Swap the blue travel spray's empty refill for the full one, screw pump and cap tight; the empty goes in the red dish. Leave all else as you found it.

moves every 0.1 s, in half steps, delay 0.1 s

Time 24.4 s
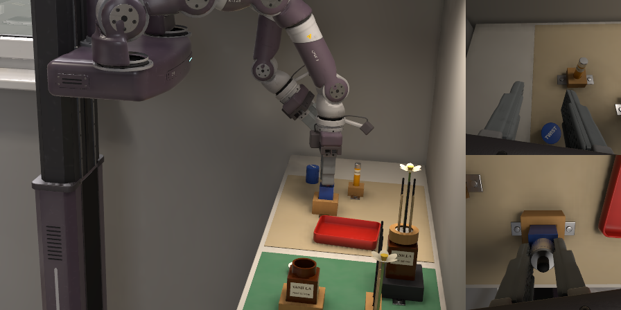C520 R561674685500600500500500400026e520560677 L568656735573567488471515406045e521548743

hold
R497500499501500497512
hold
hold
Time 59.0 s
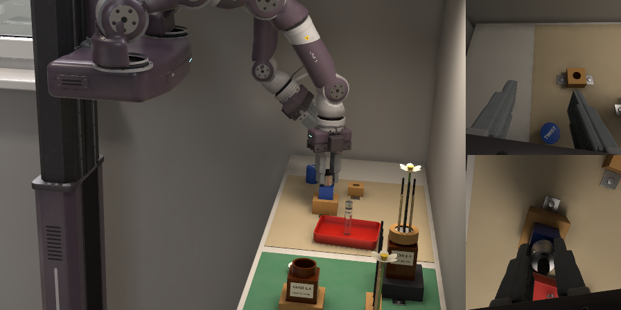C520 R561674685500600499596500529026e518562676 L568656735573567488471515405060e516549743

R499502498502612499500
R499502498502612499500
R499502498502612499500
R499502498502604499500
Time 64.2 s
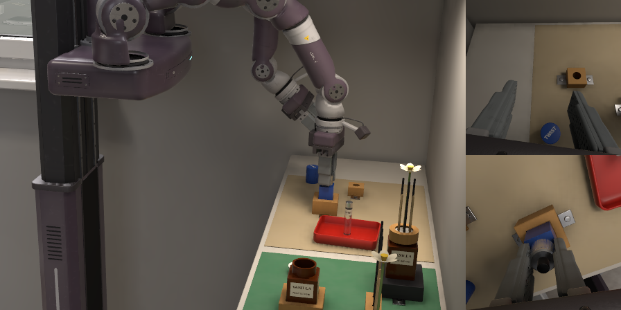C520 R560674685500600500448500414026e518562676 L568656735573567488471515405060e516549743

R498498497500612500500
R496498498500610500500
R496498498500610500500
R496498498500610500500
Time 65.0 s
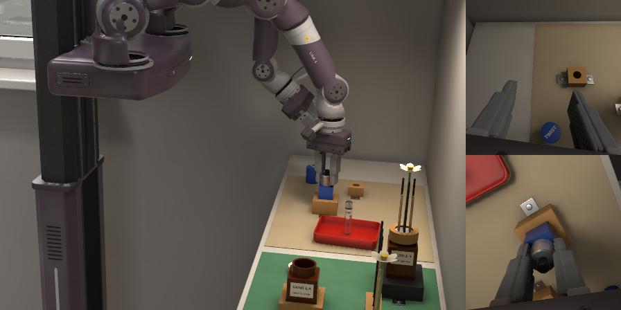C520 R561674685500600501420500560026e518562676 L568657735572568489471515406060e516549743

R498498497500612500500 L489520498504500524500
R498498497500612500500 L491522497503500527500
R498498497500612500500 L489522498506500527500
R498498497500612500500 L487520499506500527500
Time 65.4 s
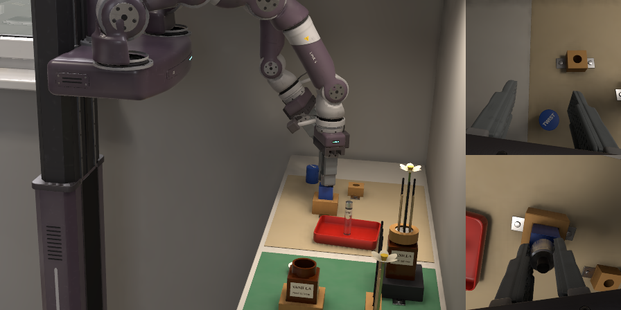C520 R561674685500600500491500600026e518562676 L566661735560579490468512406060e518547743

R496498498502610499500 L489520498504502528500
R496498498502610499500 L489520498504502528500
R499498498501612502500 L487520499506500527500
R499498498501612502500 L487518499505500526500
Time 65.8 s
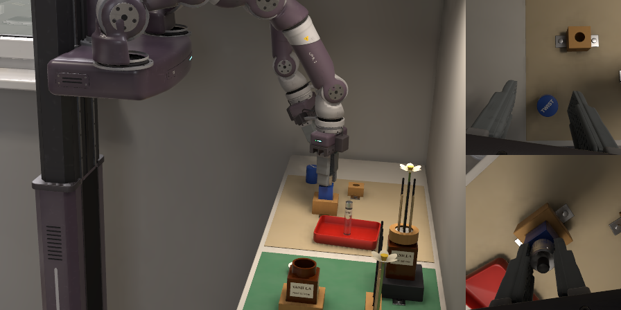C520 R560674685501600500568499573026e518562676 L564666734542591492465509407060e520547742

R496498498500610500500 L489518498505500526500
R496498498500604500500 L491516497505500526500
R496498498500596500500 L490516495504502524500
R496498498500598500500 L487516499505502523500
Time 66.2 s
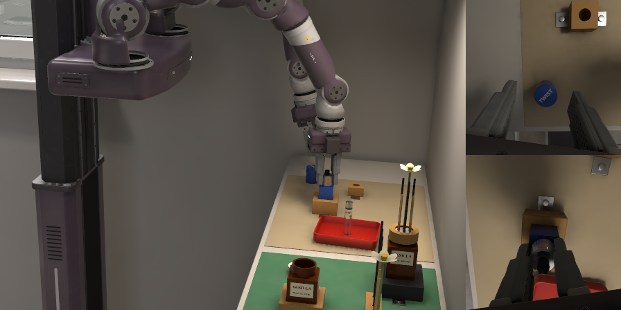C520 R561674685500600500600500500026e518562676 L562671734523597496463504407060e524550741

R496498498500604500500 L488518500506500524500
R497498499501610502500 L490516499505500523500
R497498499501610502500 L491510497504500517500
R499498498500582500500 L492504498502500511500
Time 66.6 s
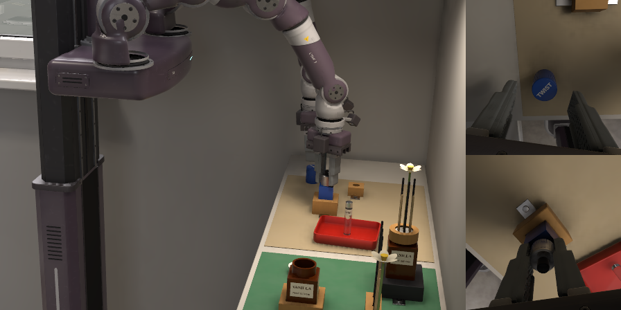C520 R560674685500600500572500430026e518562676 L560675734505600499462501407060e528554740

R498498497500538500500
hold
hold
R499498498497500499512
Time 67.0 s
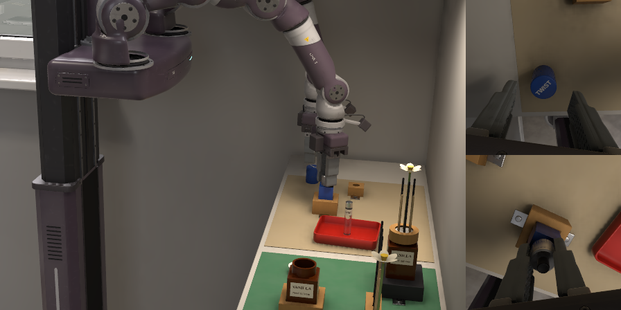C520 R560674685500600501541501409026e518563676 L559676734500600500462500408060e528556740

hold
hold
R497498499500498500500
R497498499500488500500 L497504499500500500490
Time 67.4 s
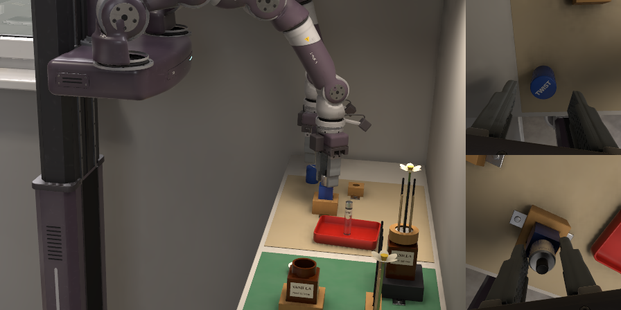C520 R561674685500600500541500409038e518563676 L559676734500600500462500408060e528556740

R497498499500450500500 L497526499
R497498499500410500500 L497548499
R497498499500392500500 L497552499
R497498499499390498500 L497546499
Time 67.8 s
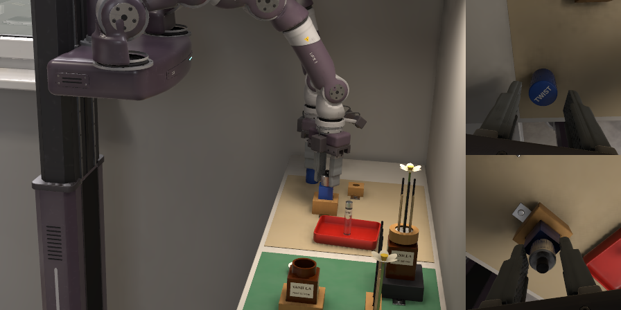C520 R560674685500600500571500429038e518563676 L559682734500600500462500408050e530561740

R497498499499390498500 L497534499
R497498499500388500500 L497522499
R497498499500388500500 L497510499
R497498499500390500500
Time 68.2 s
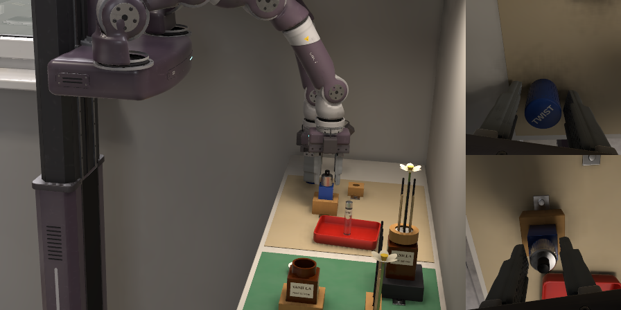C520 R561674685500600500600500494038e518562676 L559689734500600500462500408050e530569739

R499498498497390499500
R499498498497400499500
R497498499500440500500
hold
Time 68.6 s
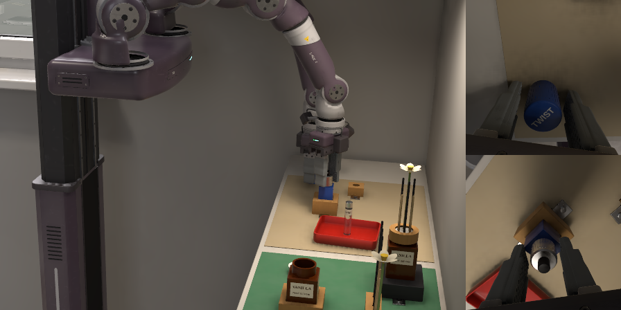C520 R561674685500600500566500575038e518562676 L559690734500600500462500408050e530569739

hold
R497498499500500500462 L497498499500500500460
L497498499500500500460
L497498499500500500460
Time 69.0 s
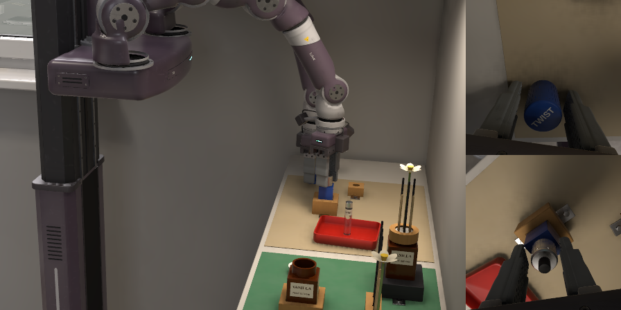C520 R560674685500600500559500581037e518562676 L559690734500600500462500408045e530569739

R497498499 L497498499500500500490
R497498499500512500500 L497494499500500500490
R497498499500552500500 L500480500500500500490
R497498499500590500500 L500464500
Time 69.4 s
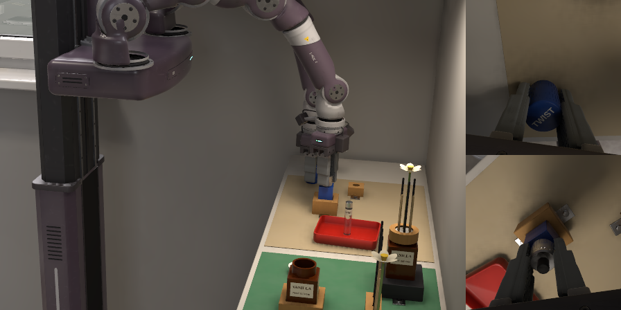C520 R561674685500600500561500579026e518562676 L559690734500600500462500408033e530569739

R497498499502606499500 L497444499
R497498499502610499500 L496426498
R497498499502612499500 L497418499
R497498499502612499500 L497422499
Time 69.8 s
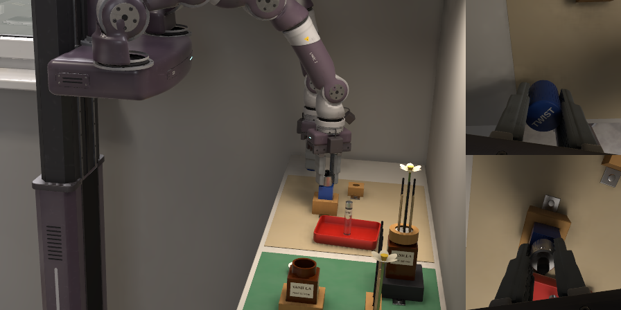C520 R560674685500600500599500517026e518563676 L559679734501600500462500407033e529558740

R499498498502610499500 L497440499
R499498498502612499500 L497460499
R499498498500612500500 L499480498
R499498498500602500500 L499492498
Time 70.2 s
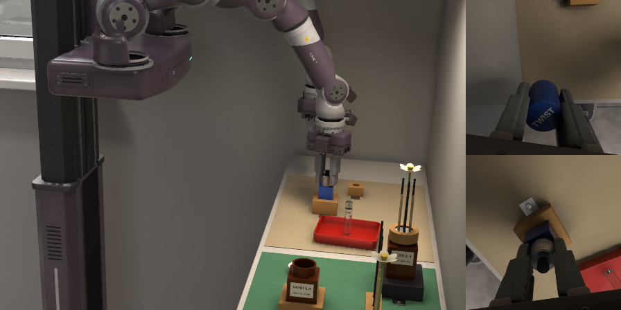C520 R560674685500600500579500439027e518563676 L559666734500600500462500408033e526547740

R500498500501562497500
R499498498499524498500
hold
hold
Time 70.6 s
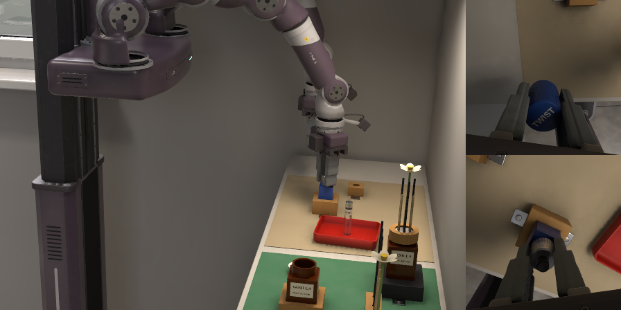C520 R560674685500600500542500409026e517563676 L559665734500600500462500408033e526546740

R501498497500500500534
hold
hold
hold
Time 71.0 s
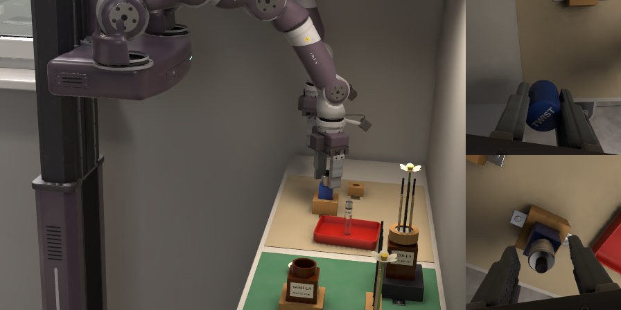C520 R561674685499600500542500409060e518563676 L559665734500600500462500408033e526546740

R496494500
R496474500
R496454498501500497500
R495434492501502494500
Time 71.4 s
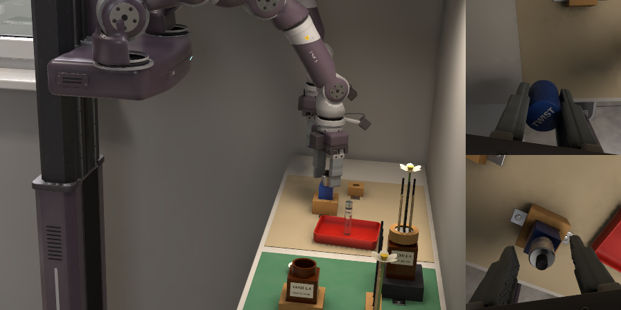C520 R560672685499600500541500409060e517561676 L559665734500600500462500408033e526546740

R492428481502504492500
R486446464502508484500
R481470448504512476500 L498498494502502499500
R480482439503514472500 L499494477502506499500
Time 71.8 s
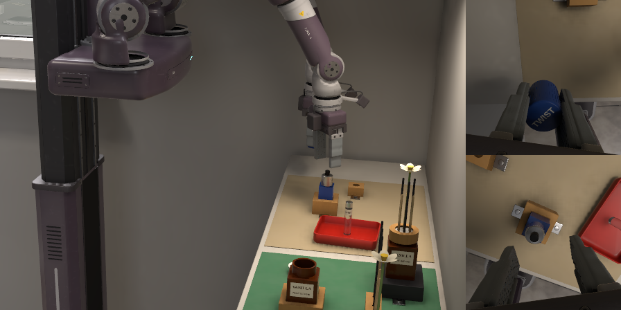C520 R559659681507600501538498408060e513546673 L559665734500600500462500408033e526546740

R479486435503514472500 L501490454500512500500
R476486434502514470500 L503484424500520500500
R476486434501516468500 L504482402499526498500
R478486433501516468500 L504480395497526499500
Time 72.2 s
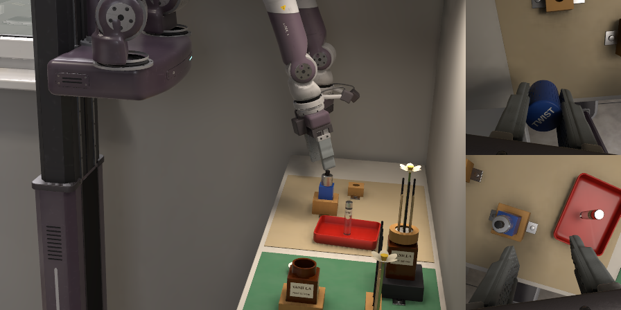C520 R555656667529596502527493404060e508538664 L560663724500600501454501411033e525546734

R477486431499516469500 L504480395498524501500
R476486434499518469500 L505480394498524501500
R478486433497518469500 L505482397498522501500
R478484433497518469500 L504488407499520498500
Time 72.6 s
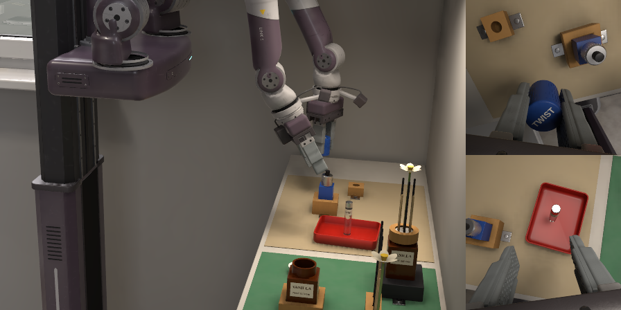C520 R551654655548588498515490402060e503536656 L561660704500600501440501420033e522548721

R475484433495520470500 L503496424499516498500
R475484433494520468500 L501510457
R476484437493518471500 L499520487498504501500
R483486452493516478500 L500516500
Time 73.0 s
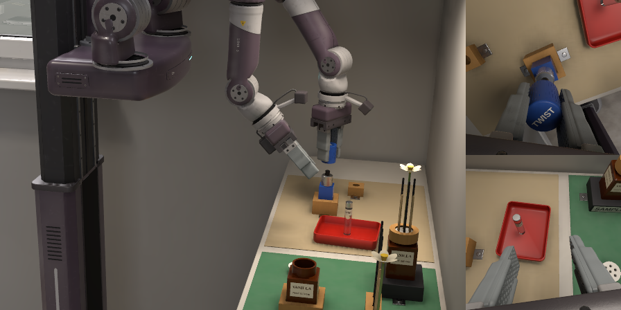C520 R545650638568572487496486401060e500540647 L562659685500600501429501429033e520553712

R488490467495512484500
R493494485496506491500
hold
R498498501
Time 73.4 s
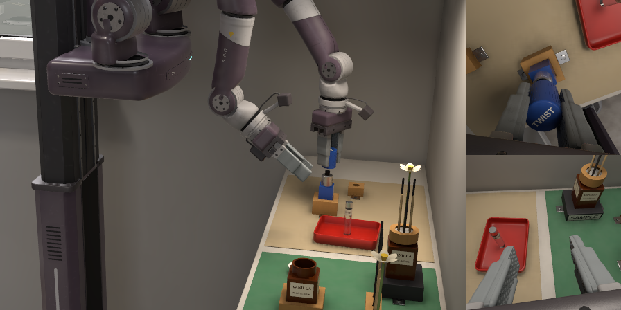C520 R542649630575563479486484402060e498543643 L562661685500600500429500430033e521555712

hold
hold
hold
R499498506 L498498504
R500498507
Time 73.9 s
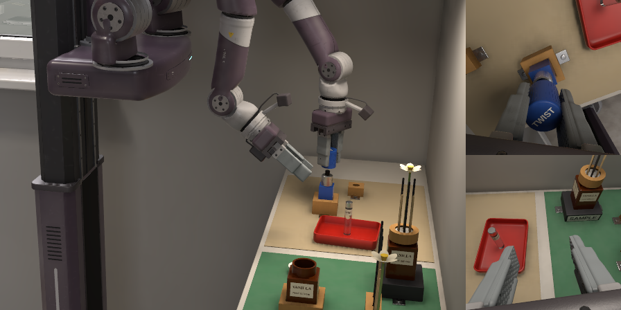C520 R543649630575563478486483402060e498543643 L562661685500600500429500430033e521555712

L498498504
L498498504
hold
hold
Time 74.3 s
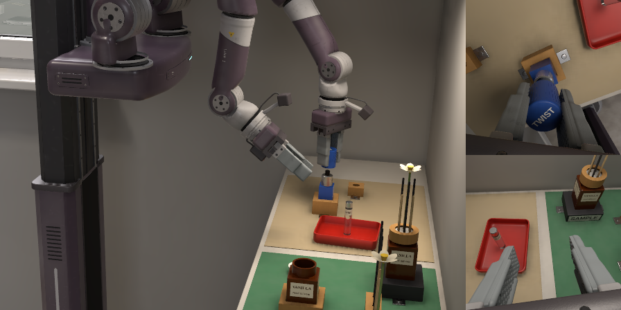C520 R543649630575563478486483402060e499543643 L562661685500600500429500430033e521555712

L498508501
L500520500
L500530500
L498536501
L498536501
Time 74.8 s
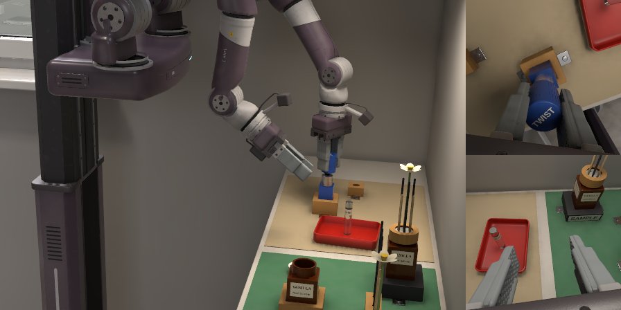C520 R543649630575563478486483402060e499543643 L562665685500600500429500430033e522558712

L498530501
L498534504
L503516501499506498500
L498504501499546498500
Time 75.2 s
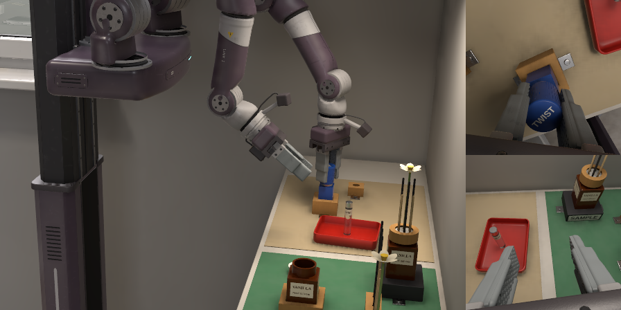C520 R542649630575563478486483402060e499543643 L562672685500600500429500430033e522564711

L495504503499588498500
L497504502500608500500
L497504502501612502500
L497504502501612502500
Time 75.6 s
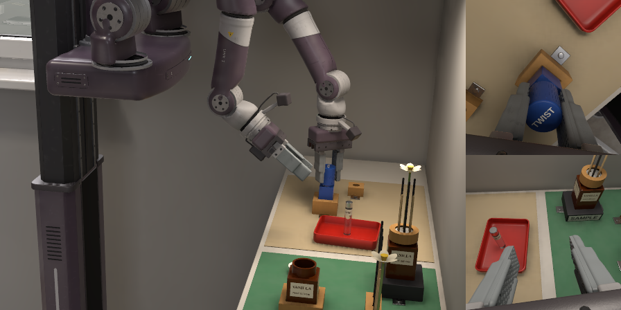C520 R542648630575563478486483402060e499543643 L562672685501600499406501467033e522564712

L495504503500612500500
L496504505500612500500
L496504505502612499500
L498504504502612499500
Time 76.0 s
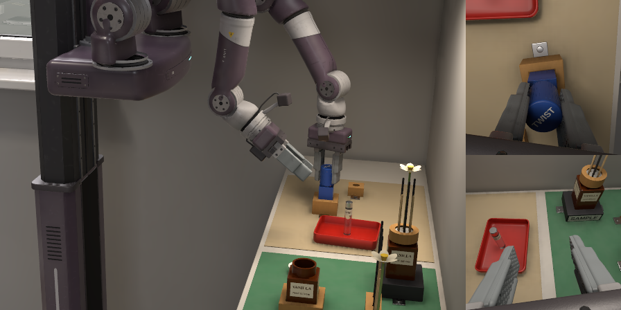C520 R543649630575563478486483402060e499543643 L562672685500600499412501547033e522564712

L498504504502614499500
L499504506500614500500
L499504506499612498500
L498504504501612497500
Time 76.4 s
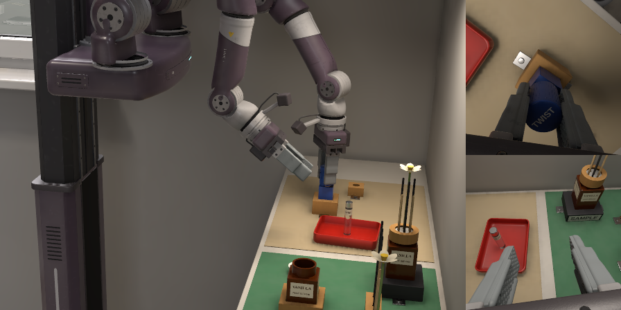C520 R543649630575563478486483402060e499543643 L562673685499600499487501599033e523564712

L499504503501612497500
L500504504500612500500
L500504504500612500500
L499504503499612498500
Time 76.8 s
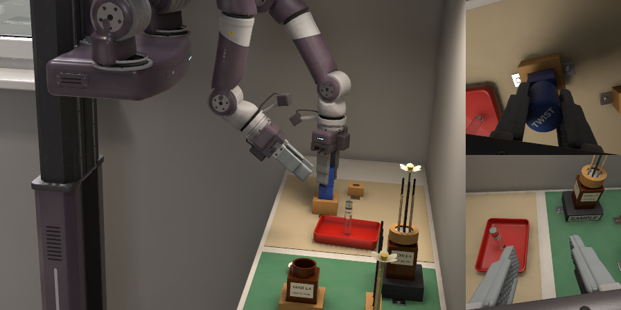C520 R543649630575563478486483402060e499543643 L562673685499600500565500576033e523565712

L499504503499614498500
L499504503497614499500
L499504503497612499500
L499504503497612499500
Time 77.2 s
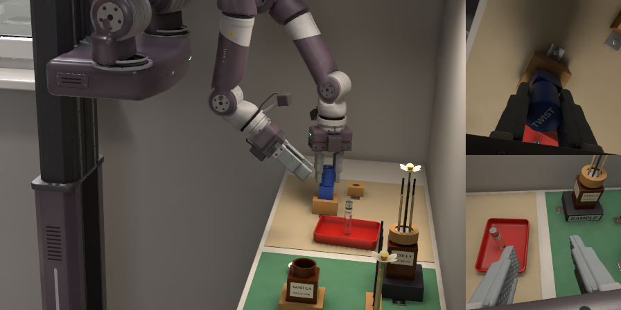C520 R543648630575563478486483402060e499543643 L562673685500600501600500503033e523565711

L499504503500612500500
L500504500500612500500
L500504500500612500500
L498504501498612501500
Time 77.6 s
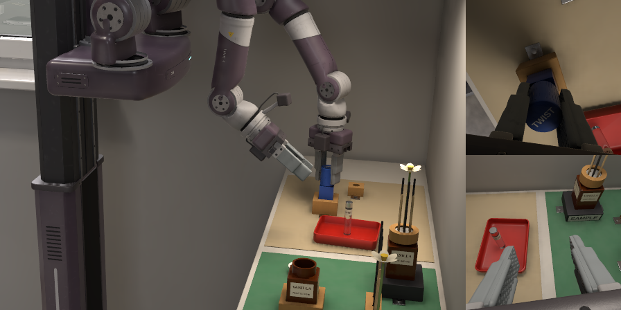C520 R543648630575563478486483402060e499543643 L562673685500600501569500428033e523565711

L498504501498614501500
L498504501498614501500
L498504501501604502500
L498504501500566500500
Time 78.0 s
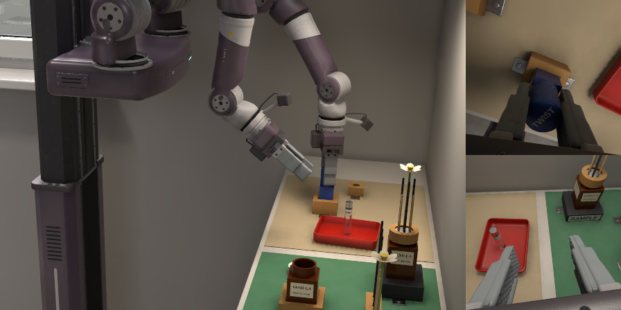C520 R543648630575563478486483402060e499543643 L563673685501600500492500400033e523565711

L497504502500524500512
hold
L499500503500494500500
L499494503500454500500
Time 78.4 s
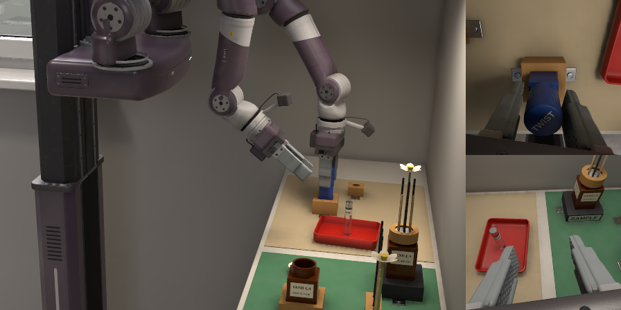C520 R543649630575563478486483402060e499543643 L562674685500600500464500407045e523566711

L495494503500412500500
R497498502 L495494503500394500500
L497496502500398500500
L498498501500436500500
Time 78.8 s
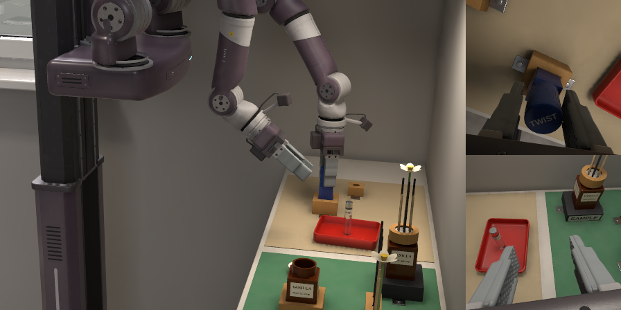C520 R543648630575563478486483402060e498543643 L562674685500600500507500400045e523565711

L498498501500476500500
hold
L497498502500502500460
L497498502500502500460
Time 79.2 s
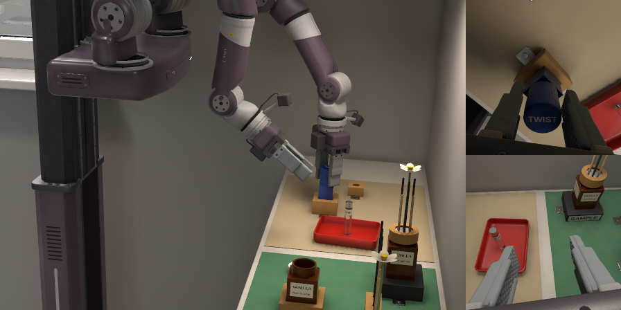C520 R543649630575563478486483402060e499543643 L562673685500600500545500411045e523565711

L498498501500500500460
hold
L499498503500508500500
L499498503499546498500
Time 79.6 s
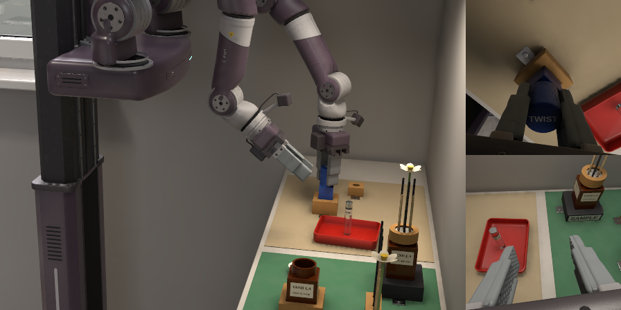C520 R543649630575563478486483402060e499543643 L562673685500600500544500410033e523565711

L498500501499588498500
L498500501500608500500
L499500503500602500500
L498498504500566500500
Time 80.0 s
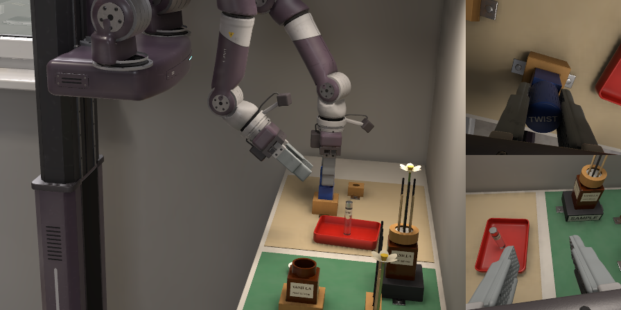C520 R543649630575563478486483402060e499543643 L562673685500600500484500401034e523565711

hold
hold
L498498504
L498498504500504500527
hold
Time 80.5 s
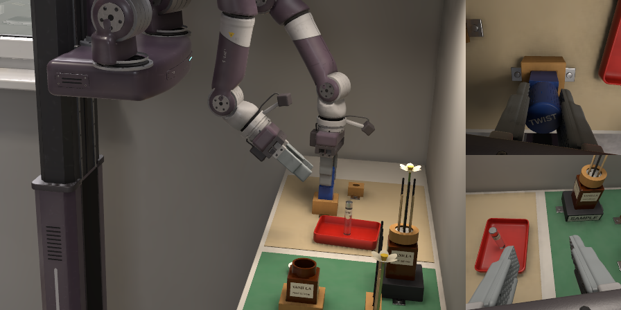C520 R543649630575563478486483402060e499543643 L562673685500600500466500406033e523564711

hold
hold
L498496501
L497478502
